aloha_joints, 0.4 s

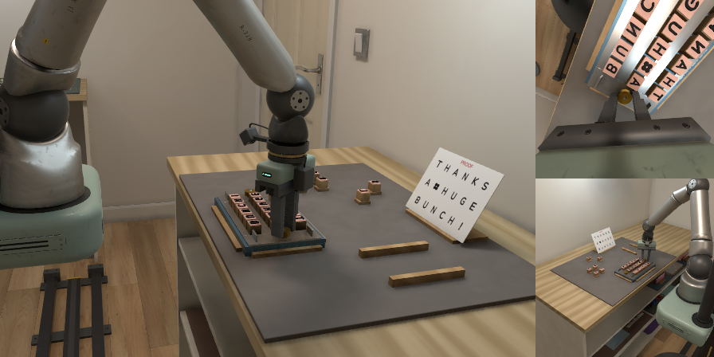R joints 56 33 38 120 -33 39 -122, 435 -181 48, -1 0 -100, 81 59 -1, 26. Torso joints 521. Base. Camera 138 -979 411, 30 90 -31, 95 -31 3
[0.979, 0.573, 0.665, 2.088, -0.570, 0.675, -2.132, 0.24, 0.521, 0.000, 0.000, 0.000]

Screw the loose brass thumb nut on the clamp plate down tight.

[0.813, 0.515, 0.459, 2.094, -0.389, 0.613, -1.469, 0.00, 0.521, 0.000, 0.000, 0.000]
